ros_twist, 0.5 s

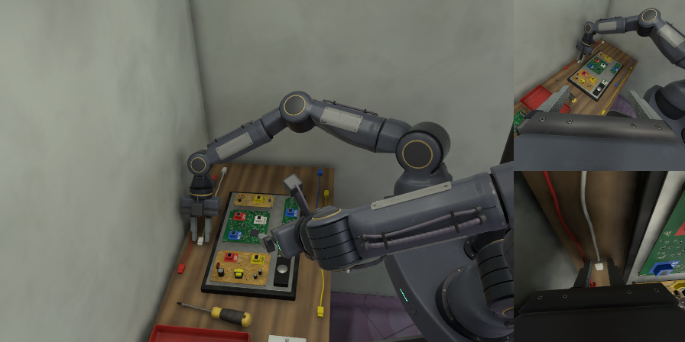R 638 -314 797, 13 43 -89, -96 28 0, 29. L 429 62 1166, 14 -78 -61, -96 -27 13, 110. Base. Camera 534 680 1778, -6 -79 -61, -99 12 -5

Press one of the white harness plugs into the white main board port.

right_twist: {linear: {x: -0.001, y: 0.001, z: -0.003}, angular: {x: 0.00, y: 0.00, z: 0.00}}
right_gripper: {position: 0.000}
left_twist: {linear: {x: 0.000, y: 0.000, z: 0.000}, angular: {x: 0.00, y: 0.00, z: 0.00}}
left_gripper: {position: 0.110}
cmd_vel: {linear: {x: 0.000, y: 0.000}, angular: {z: 0.000}}
